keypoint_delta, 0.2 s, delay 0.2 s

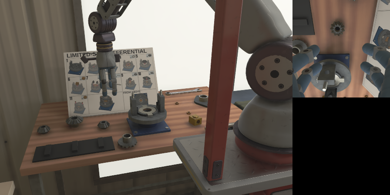R -155 332 935, 0 100 0, -26 0 97, 72, tips 18 -44 146, 18 44 146, -18 44 147, -18 -45 146. Base. Camera 496, -1 37 93, 100 2 0

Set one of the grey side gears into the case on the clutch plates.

R399537502499500495498500504t500500500i500500500m500500500r500500500 B500500500
